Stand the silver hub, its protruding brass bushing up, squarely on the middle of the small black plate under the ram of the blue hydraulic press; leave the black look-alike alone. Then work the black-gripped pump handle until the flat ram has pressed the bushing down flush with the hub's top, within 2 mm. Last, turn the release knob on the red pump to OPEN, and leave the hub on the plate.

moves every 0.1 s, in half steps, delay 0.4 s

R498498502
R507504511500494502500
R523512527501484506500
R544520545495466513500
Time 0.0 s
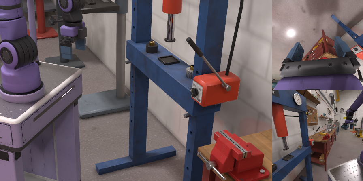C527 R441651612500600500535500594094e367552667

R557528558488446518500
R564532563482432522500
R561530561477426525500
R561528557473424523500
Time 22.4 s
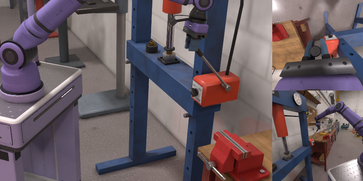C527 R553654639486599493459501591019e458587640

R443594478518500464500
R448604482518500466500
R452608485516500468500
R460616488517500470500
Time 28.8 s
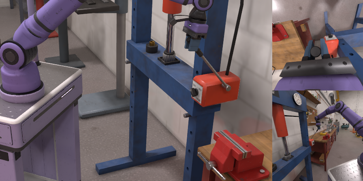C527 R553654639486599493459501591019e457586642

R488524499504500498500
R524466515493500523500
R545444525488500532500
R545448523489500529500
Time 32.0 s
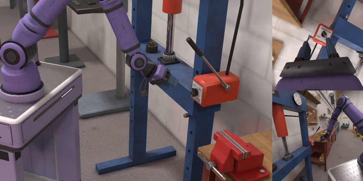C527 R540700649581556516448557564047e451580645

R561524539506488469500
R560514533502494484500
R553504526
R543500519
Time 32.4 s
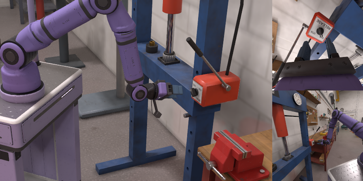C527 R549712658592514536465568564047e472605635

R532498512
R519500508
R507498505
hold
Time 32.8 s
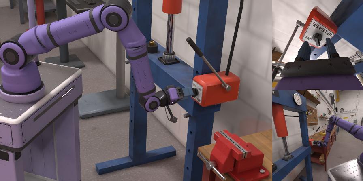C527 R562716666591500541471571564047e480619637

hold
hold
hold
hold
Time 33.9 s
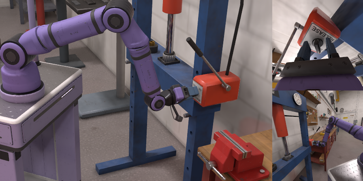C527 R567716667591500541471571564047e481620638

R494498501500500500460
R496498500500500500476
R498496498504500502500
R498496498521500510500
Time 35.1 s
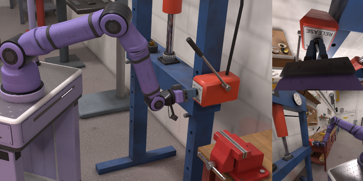C527 R566716667591500541460527588012e479622628

R498490498559500523500
R500490498536500512500
hold
hold
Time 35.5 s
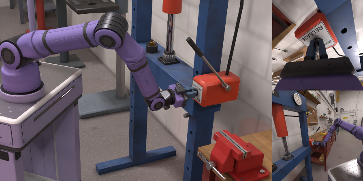C527 R566717667591501541465452580012e475629612

hold
hold
hold
R498490498508500501535
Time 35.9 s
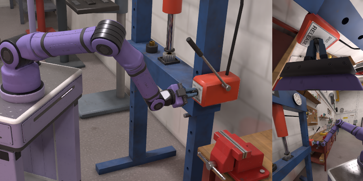C527 R566717667591501541471430566012e473632606

hold
R498492498
hold
hold
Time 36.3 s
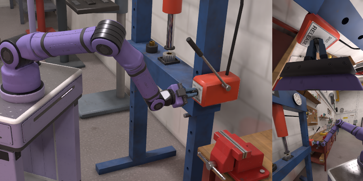C527 R566717667591501541471430566012e473632606

hold
R487498495
R464498486
R441496477
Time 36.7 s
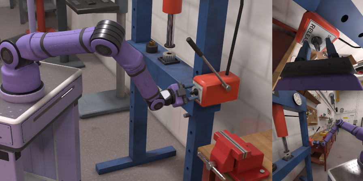C527 R566716667591500541471428564047e473632605

R426496468
R428498470
R445498478
R464498486
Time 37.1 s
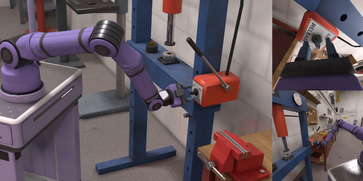C527 R563716665591500541472428563047e472631604

hold
hold
hold
R498498502
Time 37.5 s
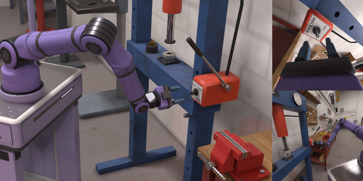C527 R548716659591500541472428563047e466628597

hold
hold
hold
hold
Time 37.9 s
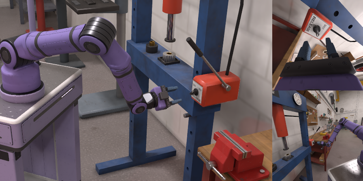C527 R547716658591500541472428563047e465627596

hold
hold
hold
R498498502
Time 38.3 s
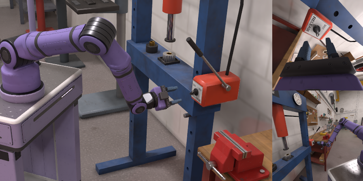C527 R547716658591500541472428563047e465627596

hold
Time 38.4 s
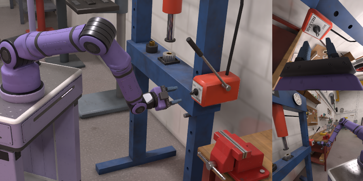C527 R547716658591500541472428563047e465627596

hold
R498498502
done
